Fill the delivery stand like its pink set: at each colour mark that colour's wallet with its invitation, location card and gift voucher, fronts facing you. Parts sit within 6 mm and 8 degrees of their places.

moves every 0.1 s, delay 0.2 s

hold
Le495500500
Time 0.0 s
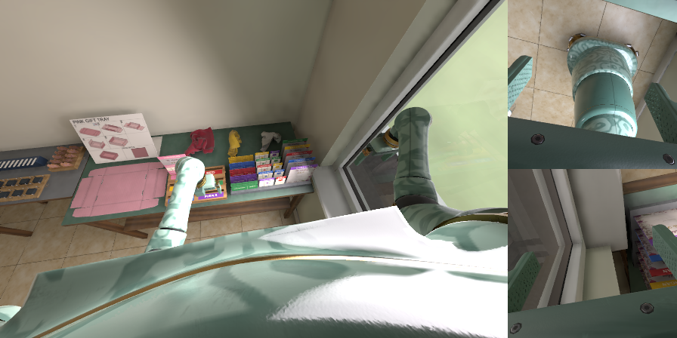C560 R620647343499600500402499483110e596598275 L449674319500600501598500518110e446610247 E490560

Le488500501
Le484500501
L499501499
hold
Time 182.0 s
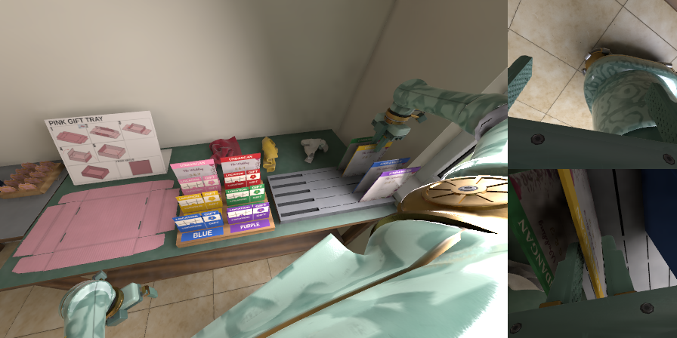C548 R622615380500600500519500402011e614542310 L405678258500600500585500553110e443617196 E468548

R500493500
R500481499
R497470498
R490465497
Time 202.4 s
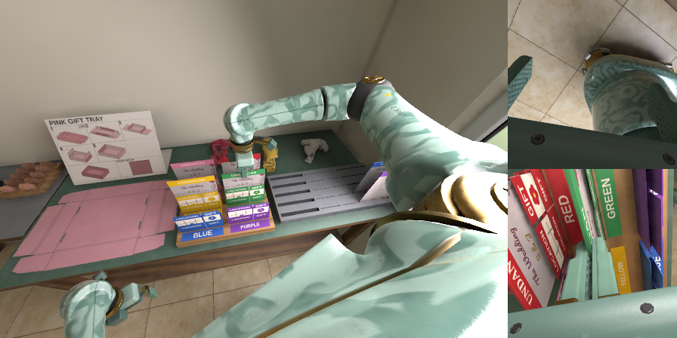C548 R492613343499600501519501402003e564544339 L406678258500600500585500553110e443617196 E468548

hold
hold
hold
R500498499
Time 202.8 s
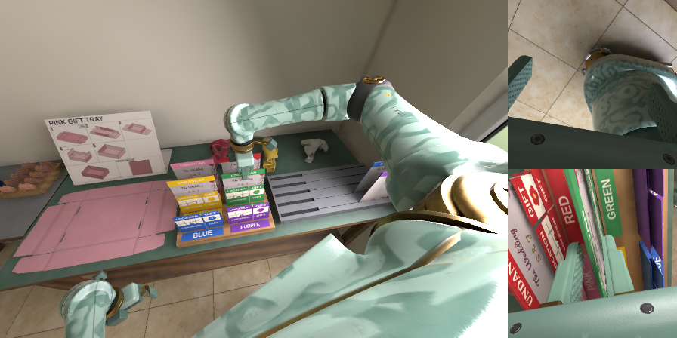C548 R492614344499600501519501402020e564544339 L405678258500600500585500553110e443617196 E468548

R500488499
R502478500
R509475501
R519479501
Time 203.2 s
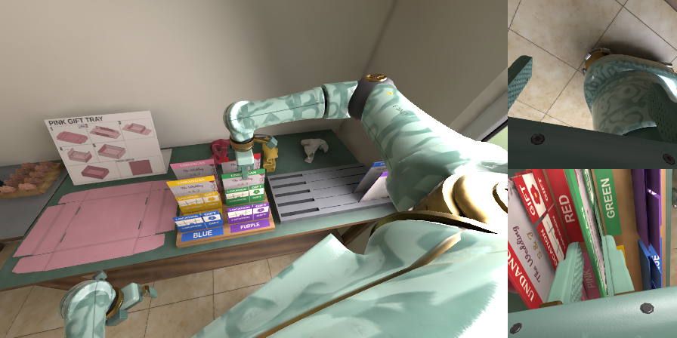C548 R492610343499600501519501402020e564543339 L405678258500600500585500553110e443617196 E468548

R535485503
R549489504
R555494505
R557496505
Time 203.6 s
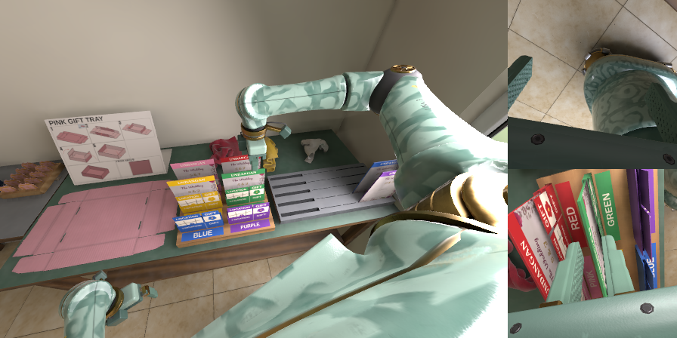C548 R501603344499600501519501402020e573539337 L406678258500600500585500553110e443617196 E468548

R556498505
R556499505
R557500505
R557500505
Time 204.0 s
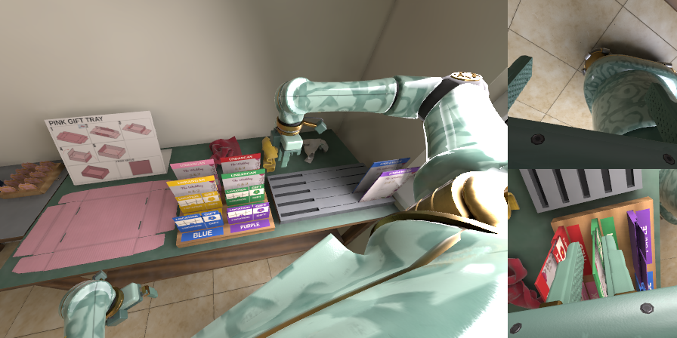C548 R527600347499600501519501402020e595539328 L405678258500600500585500553110e443617196 E468548

R556501505
R556502505
R557502505500500500500
R556502505
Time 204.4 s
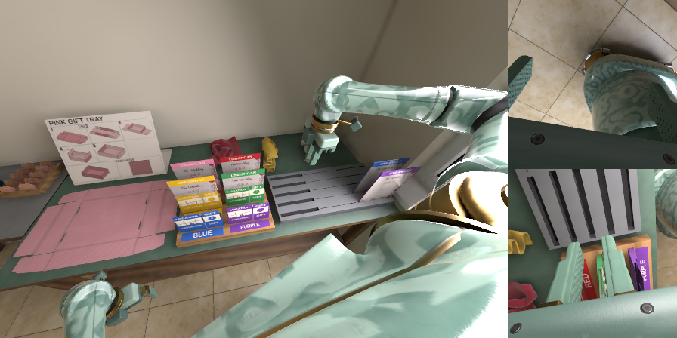C548 R551601350499600501519501402020e612540313 L405678258500600500585500553110e443617196 E468548

R555502505e519503468
R555502506e516505472
R556502506e512505474
R556502506500500499500e509503479
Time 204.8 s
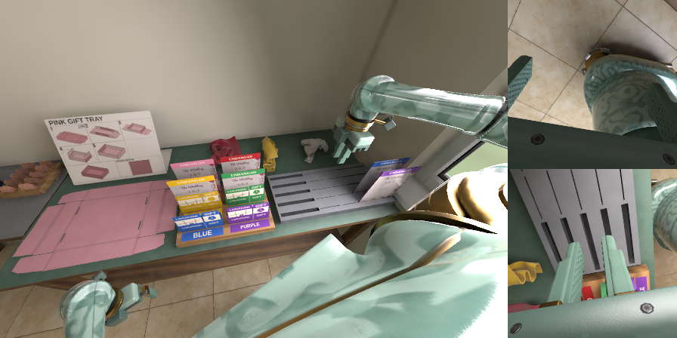C548 R575601352499600501519501402020e622539298 L406677258500600500585500553110e443617196 E468548

R556503505e507503481
R555502506e505502486
R556503506e504504488
R555504505e503504491
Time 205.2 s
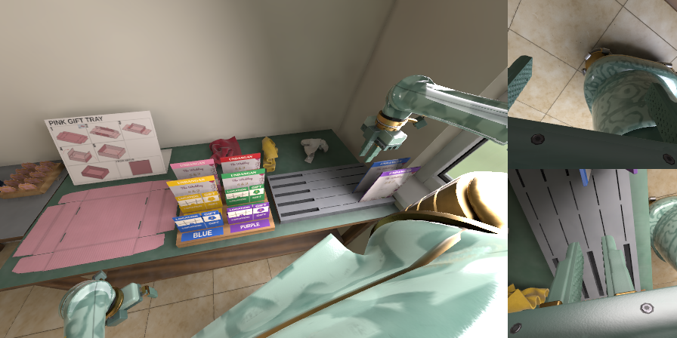C548 R599602354499600500519500402020e626542288 L405677258500600500585500553110e443617196 E468548

R550505505e501504497
R542504505
R528506503
R515506502
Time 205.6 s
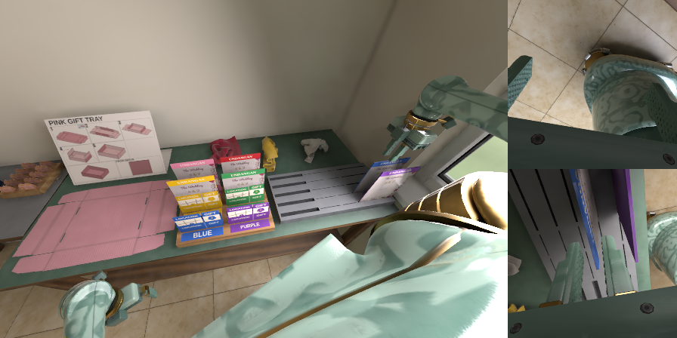C548 R621603357499600500519500402020e627543284 L405677258500600500585500553110e443617196 E468548

R506504501
R502501501
hold
hold
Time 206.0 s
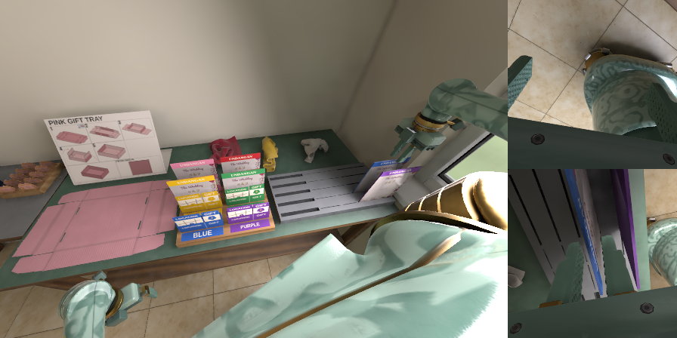C548 R627605357499600500519500402020e627543285 L405677258500600500585500553110e443617196 E468548

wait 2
R499500500
hold
R499500500
hold
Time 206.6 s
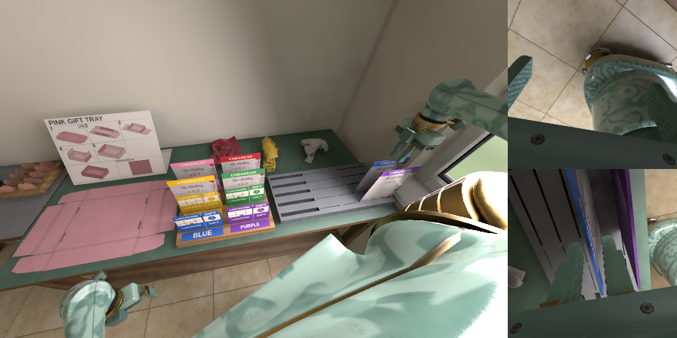C548 R627605358500600500519501402020e627543285 L406677258500600500585500553110e443617196 E468548

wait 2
R500508500
R500515500
R500518499
R500517499
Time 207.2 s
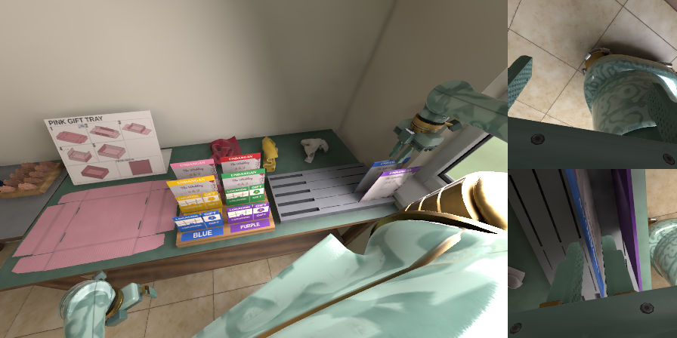C548 R627607358500600500519500402020e627543285 L406677258500600500585500553110e443617196 E468548

R500513500
R500508500
hold
hold
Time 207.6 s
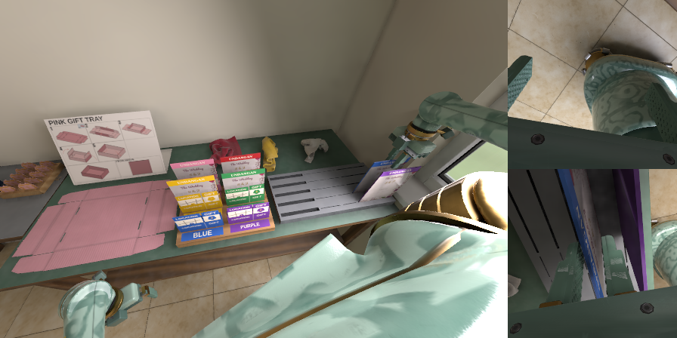C548 R627614358500600500519500402020e627544286 L405677258500600500585500553110e443617196 E468548

R500500500500500500480
hold
hold
hold
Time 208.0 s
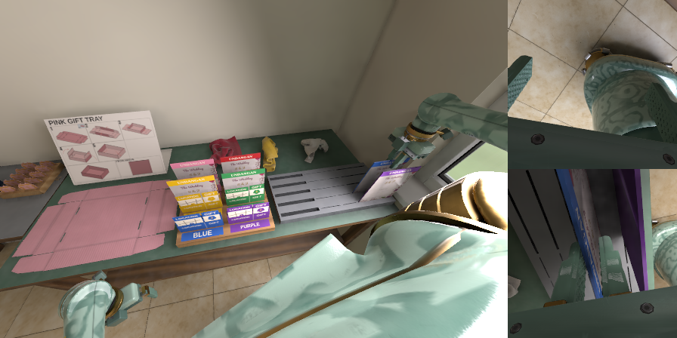C548 R627614358500600500519500402015e627544286 L405677258500600500585500553110e443617196 E468548

R500498500
R500487499
R499475499e501501494
R493467498
R484466497
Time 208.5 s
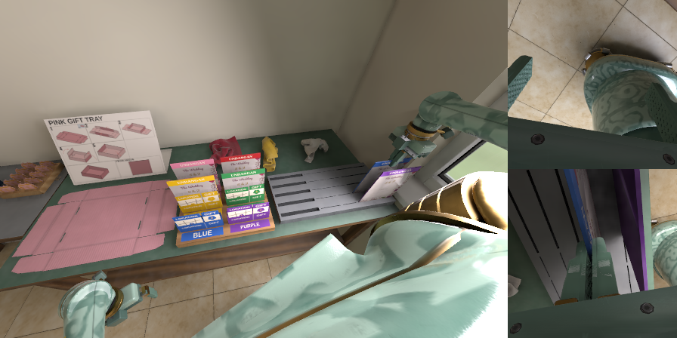C548 R627612358500600500519500402003e627544286 L405677258500600500585500553110e443617196 E468548

R470470495500500500500
R455475493
R447480491e500496501
R444484490
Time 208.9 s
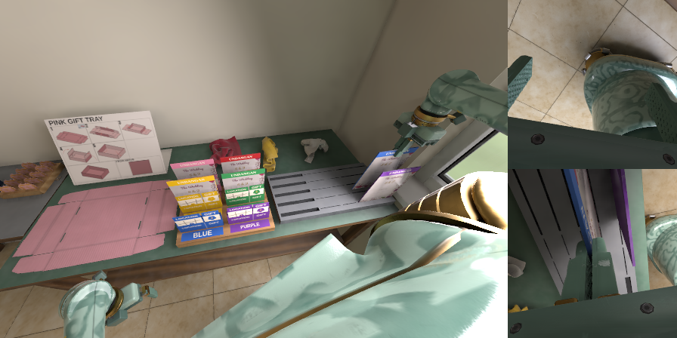C548 R620598356500600501519501402003e628542283 L405677258500600500585500553110e443617196 E468548

R443486490
R443489490
R442490489
R442491488e491499523
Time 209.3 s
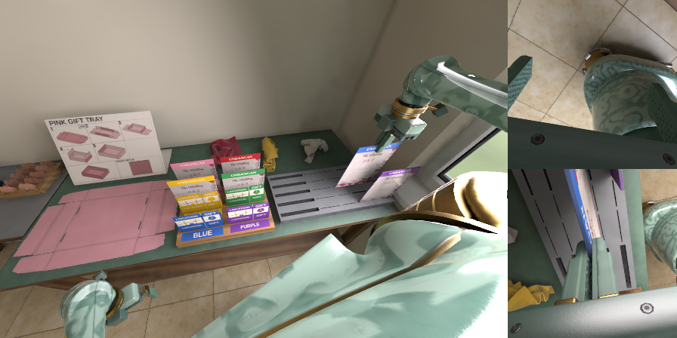C548 R598591353500600501519501402003e627540285 L405678258500600500585500553110e442617196 E468548

R442491488
R443492488
R443493487499500500500
R444493487
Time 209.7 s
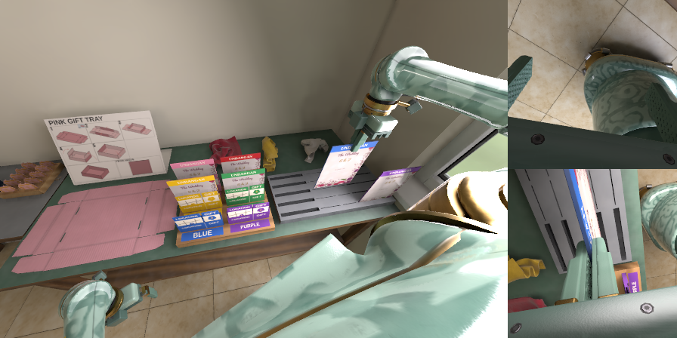C548 R574586348500600501519501402003e624538294 L406677258500600500585500553110e443617196 E468548

R443493486
R443494486500500500500
R444494486e465497540
R444494486500500499500
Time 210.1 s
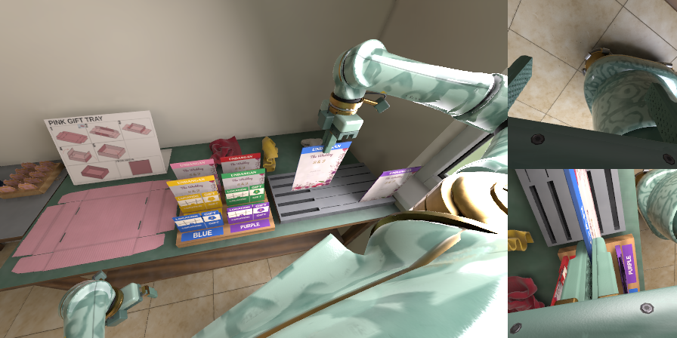C548 R550583342500600501519501402003e615538310 L406677258500600500585500553110e443617196 E468548

R445493486
R445494486500500499500
R446494486500500499500
R445494486500500498500
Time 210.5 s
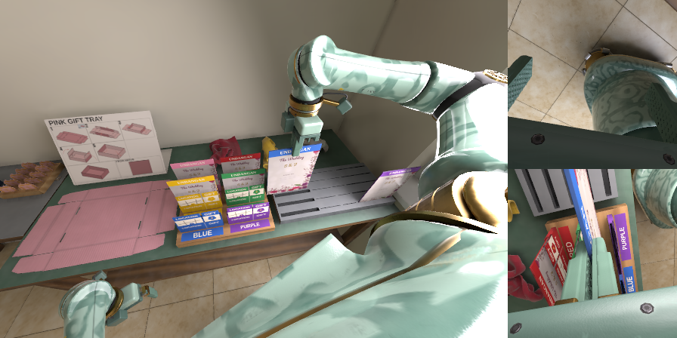C548 R527581336502600501519501402003e597537326 L405677258500600500585500553110e443617196 E468548

R445494486
R445494486501500499500
R445494485501500499500
R445494484501500498500
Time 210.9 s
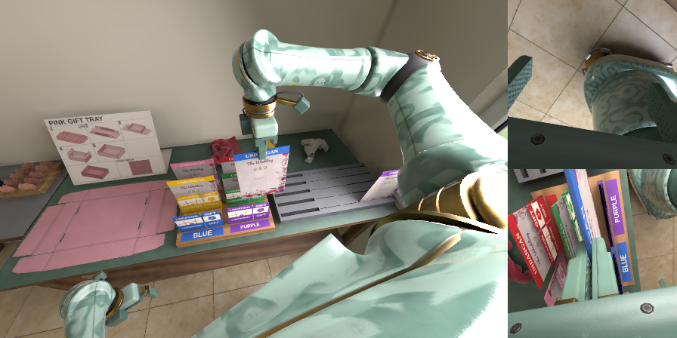C548 R503578330505600501519500402003e572532337 L406677258500600500585500553110e443617196 E468548

R445495484
R445495485500500499500e443495494
R445495485
R446496486501500500500
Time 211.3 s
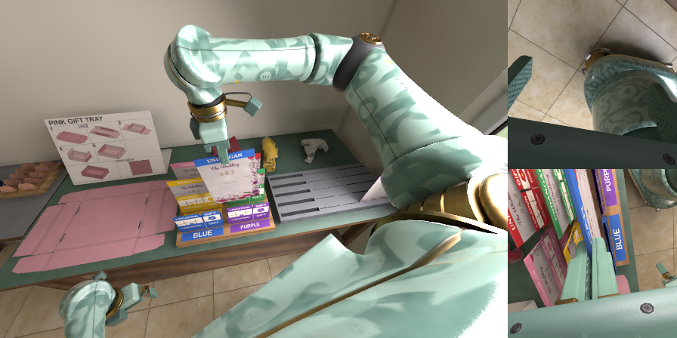C548 R480576323508600502519501402003e546526339 L406677258500600500585500553110e443617196 E468548

R450497488501500500500
R457498490
R470502494
R483504497
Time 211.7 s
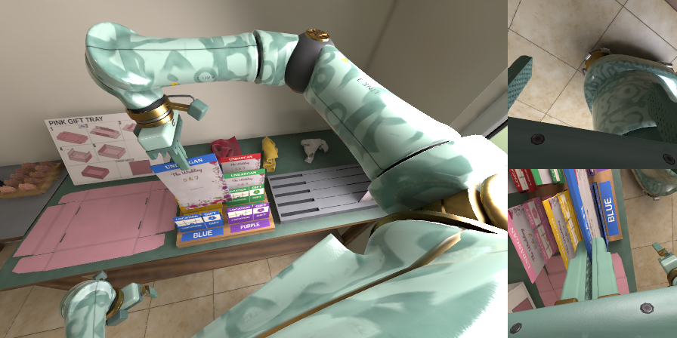C548 R458574317510599502519500402003e523525333 L406678258500600500585500553110e443617196 E468548

R493504500
hold
hold
hold
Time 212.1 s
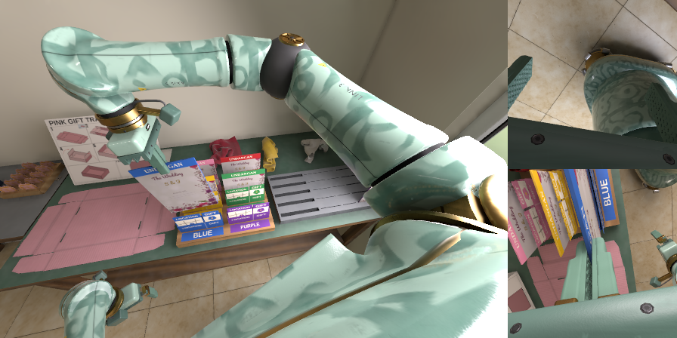C548 R449575315510599503519501402003e515526329 L406678258500600500585500553110e443617196 E468548

hold
hold
R501499500
hold
R501500500
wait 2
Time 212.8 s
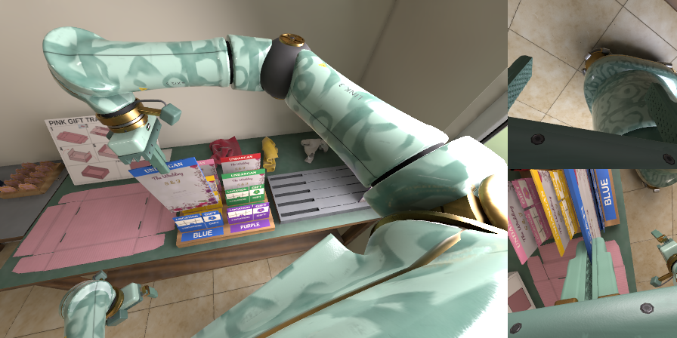C548 R449575315510600503519501402003e515526329 L405678258500600500585500553110e443617196 E468548

R500506499
R500513499
R500517499
R500517499
R500518498e500517502
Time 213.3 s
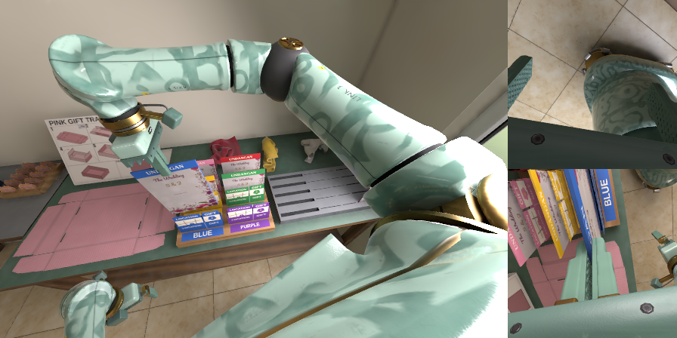C548 R449578315510600503519501402003e515527329 L405678258500600500585500553110e443617196 E468548

R501518496e498515501
R501515497e500511501
R500511499
R500509501
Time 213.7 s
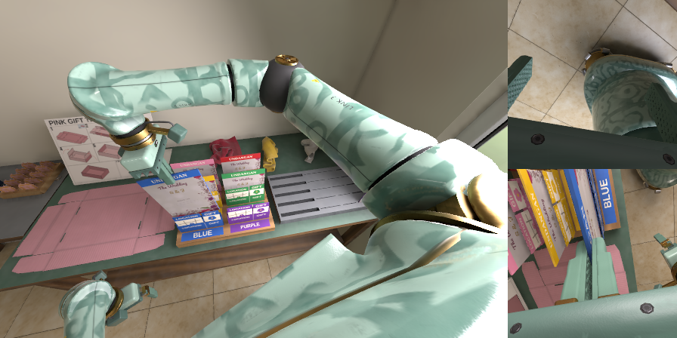C548 R449585314510600502519501402003e515533330 L406678258500600500585500553110e443617196 E468548

R500509503
R500509502
R499508501
R497507499
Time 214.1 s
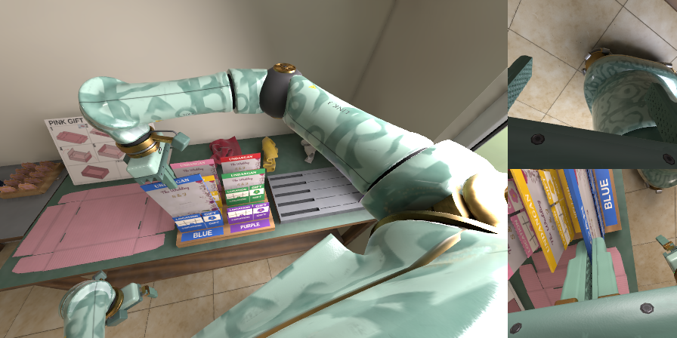C548 R449590315510600502519501402003e515536330 L406678258500600500585500553110e443617196 E468548

R495508498
R496509499
R500511499500500501500
R507517500500500504500
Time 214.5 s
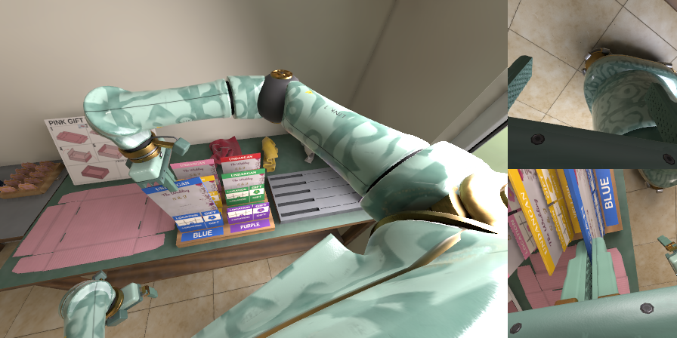C548 R448593315510600502519500402003e513539330 L406678258500600500585500553110e443617196 E468548

R512524501499500507500
R514531502498500507500
R511533501498500505500
R506529500
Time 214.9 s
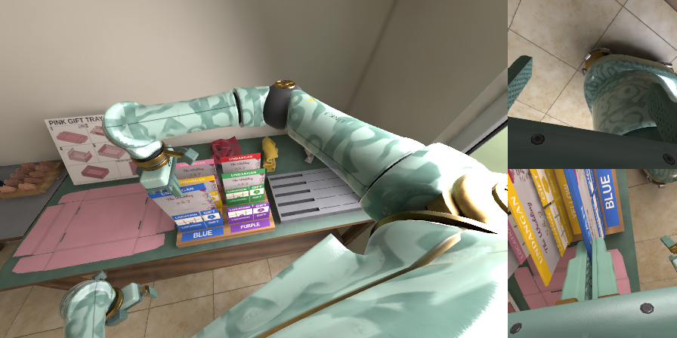C548 R450600315504600502519501402003e518545332 L406678258500600500585500553110e443617196 E468548

R503521499500500501500
R501511499
hold
R500500500
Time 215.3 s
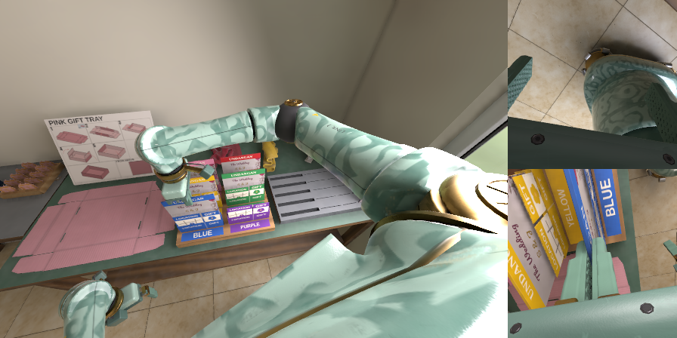C548 R453612315499600500519500402003e524554333 L406678258500600500585500553110e443617196 E468548

hold
R500500500500500500517
hold
hold
hold
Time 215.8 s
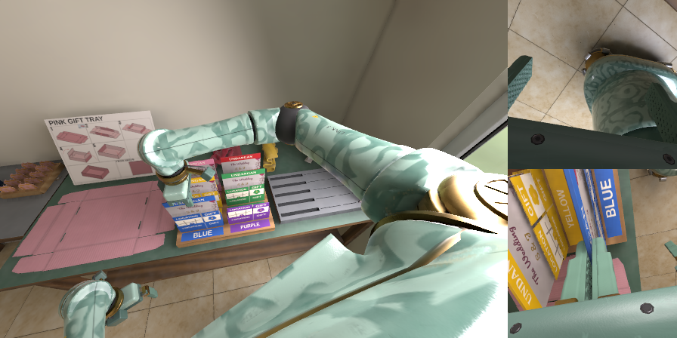C548 R453613315499600500519500402003e524555333 L406678258500600500585500553110e443617196 E468548

R500498500
R500489500
R502479500
R509477501
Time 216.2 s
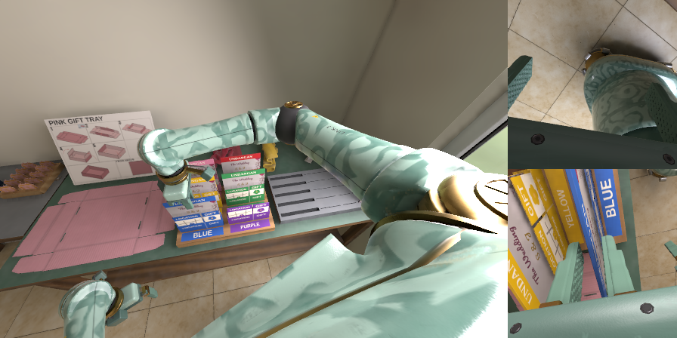C548 R453613316499600500519500402020e524555333 L406678258500600500585500553110e443617196 E468548

R519480503e516489508
R534485505e531492511
R546490507e543494512
R553493508
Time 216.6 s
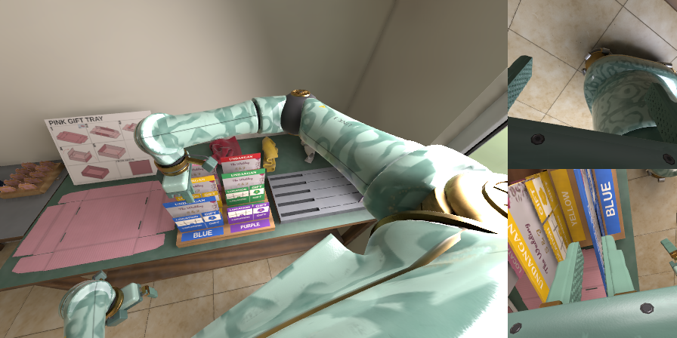C548 R455605316499600500519501402020e527549335 L406678258500600500585500553110e443617196 E468548

R556496509
R555497509
R555498509
R555499509
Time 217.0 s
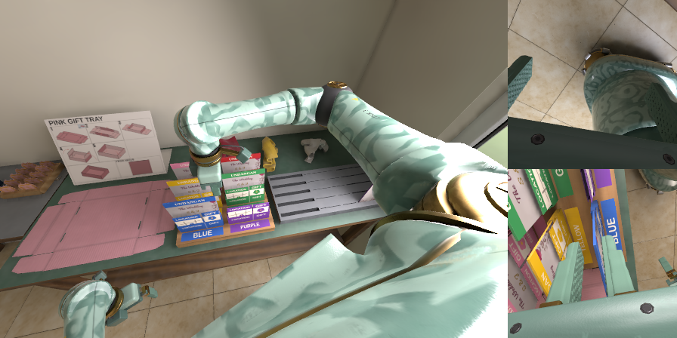C548 R477601320499600501519501402020e548547340 L405678258500600500585500553110e443617196 E468548

R556500509
R555500508
R555500508
R556501509
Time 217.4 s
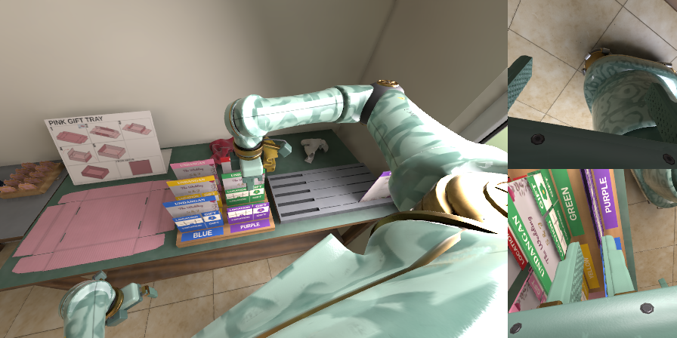C548 R500600324498600501519501402020e573546337 L405678258500600500585500553110e443617196 E468548

R556501510
R555501509
R556502509
R556502509
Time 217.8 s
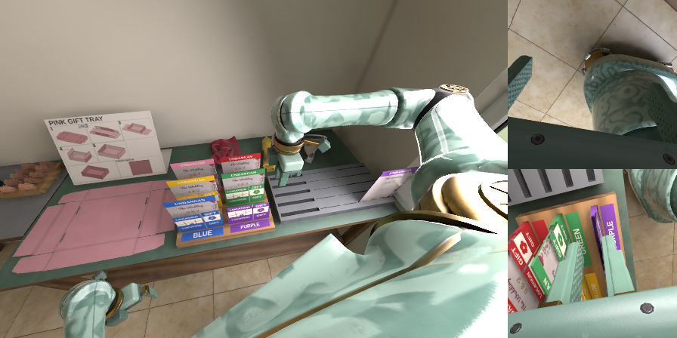C548 R523600328499600501519501402020e597544326 L405678258500600500585500553110e443617196 E468548

R555502509
R554501509
R555501509
R555501509
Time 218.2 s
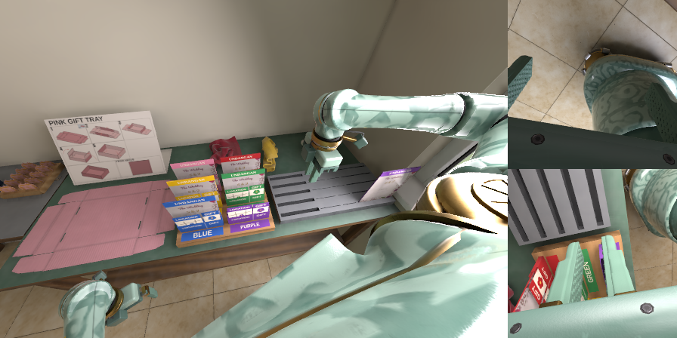C548 R547601332499600501519501402020e616539308 L405678258500600500585500553110e443617196 E468548

R554502509
R555502509e513495464
R554502509e511498467
R554502509e508499472
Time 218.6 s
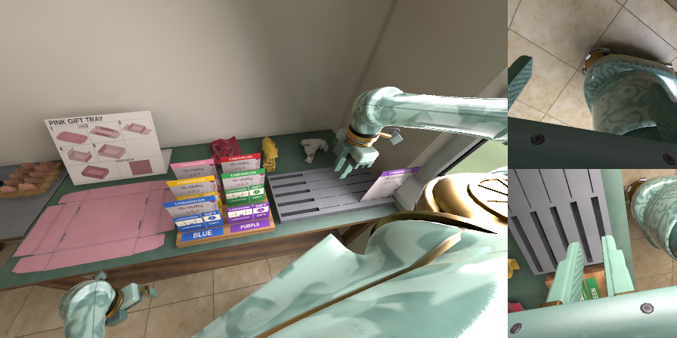C548 R570601336499600500519501402020e625534290 L405678258500600500585500553110e443617196 E468548

R554502509e506500476
R554502509e504501481
R555502509e503503485
R554503509
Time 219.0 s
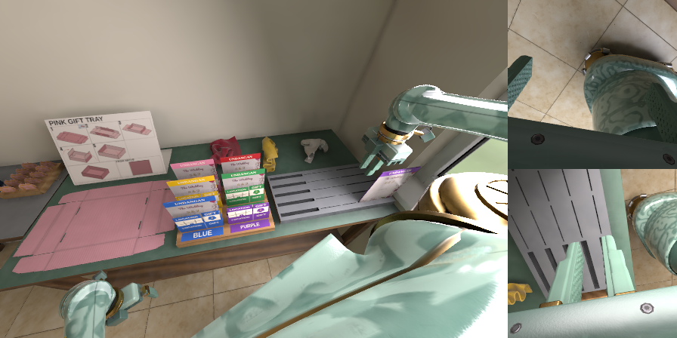C548 R590602340499600500519501402020e629534278 L405678258500600500585500553110e443617196 E468548

R553503509
R548504509
R540504508
R527505505e500507502
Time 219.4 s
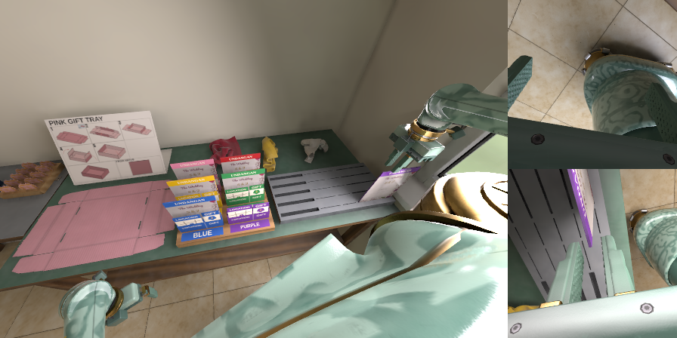C548 R616603344499600500519500402020e630535273 L405678258500600500585500553110e443617196 E468548

R515506503
R506504502
hold
hold
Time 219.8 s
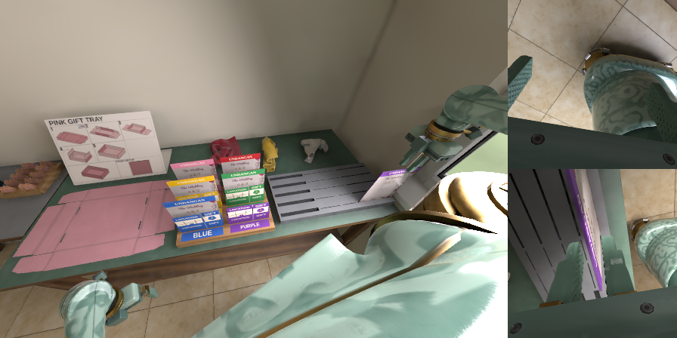C548 R629605346499600500519500402020e630537274 L405678258500600500585500553110e442617196 E468548

hold
hold
hold
hold
R499501500
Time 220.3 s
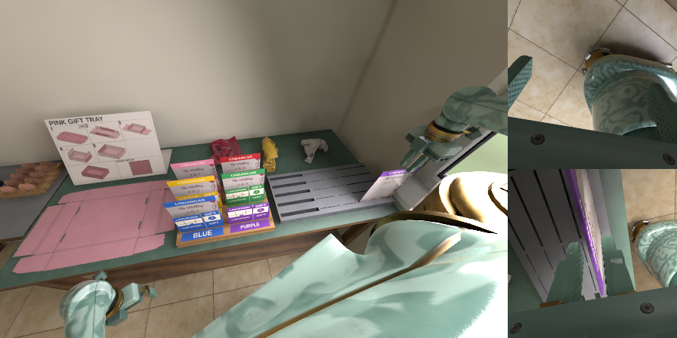C548 R629605346500600500519500402020e630537274 L405678258500600500585500553110e443617196 E468548

hold
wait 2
R500507499
R500514500
R500518500
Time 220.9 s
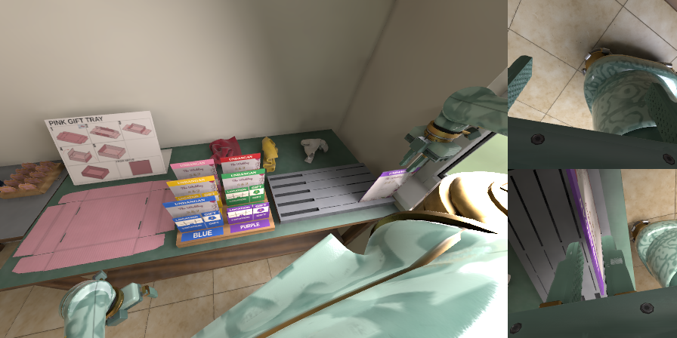C548 R629606346500600500519500402020e630537275 L405678258500600500585500553110e443617196 E468548

R500518500
R500514500
R500508500
hold
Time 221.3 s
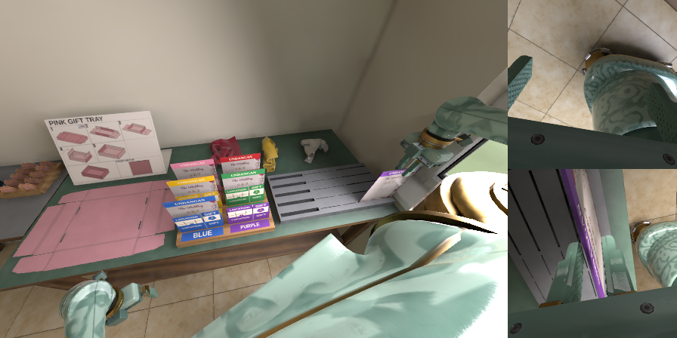C548 R629612346500600500519500402020e630538276 L405678258500600500585500553110e442617196 E468548

R500501499
R500500499500500500480
hold
hold
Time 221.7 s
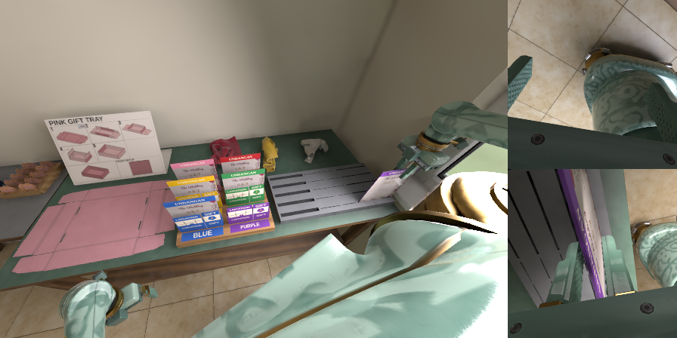C548 R629614346500600500519500402020e629539276 L405678258500600500585500553110e443617196 E468548

hold
R500498500
R500488500
R499475500
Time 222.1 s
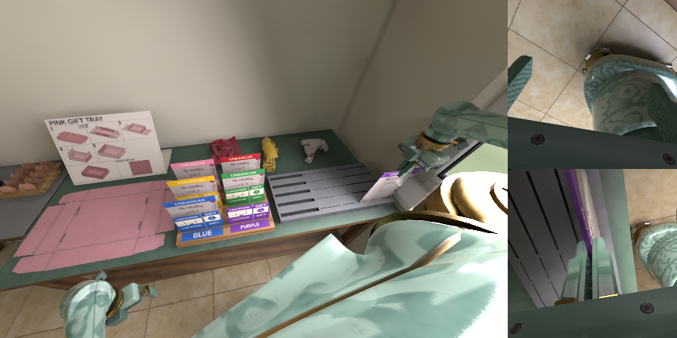C548 R629614346500600500519500402003e629539276 L405678258500600500585500553110e443617196 E468548

R494466499e501494493
R486464498e501494492
R472468498
R458473499
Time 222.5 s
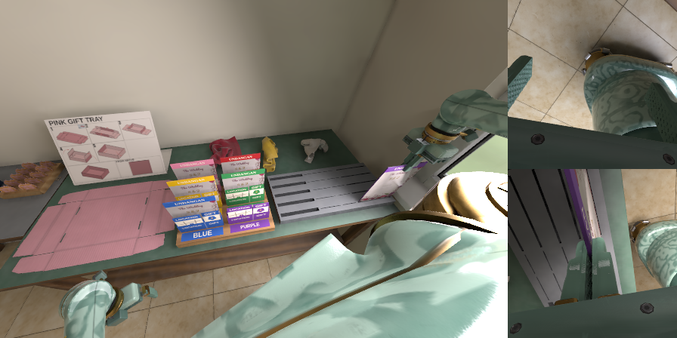C548 R628605346500600500519500402003e630537274 L405678258500600500585500553110e442617196 E468548

R449478501
R446482502
R445486502e496497518
R444488502e495501522
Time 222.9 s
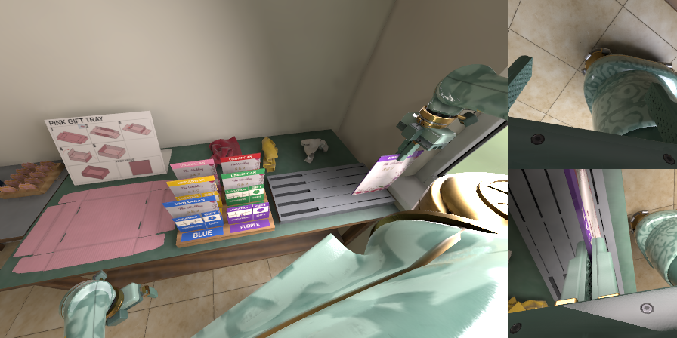C548 R613593346500600501519501402003e629532275 L405678258500600500585500553110e443617196 E468548

R445489502
R445490502
R444490500
R444491498
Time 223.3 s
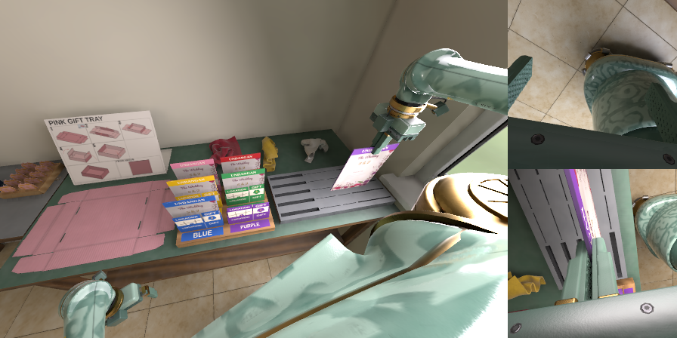C548 R590587347500600501519501402003e627531284 L405677258500600500585500553110e443617196 E468548

R445492496500500500500
R446492494
R446492492501500499500
R446493490501500498500
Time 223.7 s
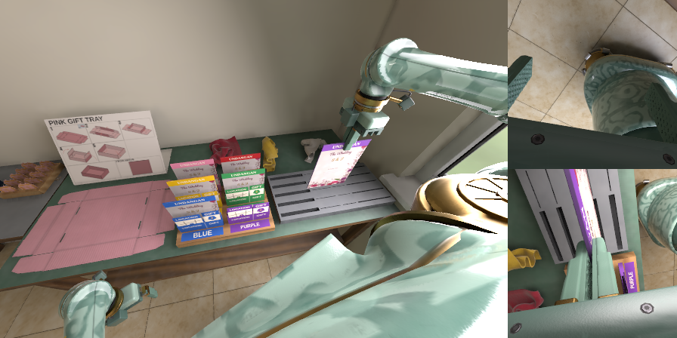C548 R566583346501600501519500402003e621533299 L405677258500600500585500553110e443617196 E468548

R446493488500500498500e462515544
R446492486500500498500
R448492483501501498500
R448493481500501498500
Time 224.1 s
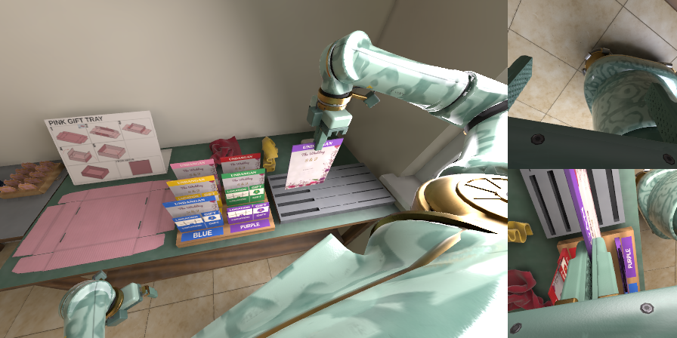C548 R543580342503600501519501402003e608541317 L405678258500600500585500553110e443617196 E468548

R448493480500500498500
R449494480500500498500e448485526
R449494479e448484521
R451494480500500499500e446487516
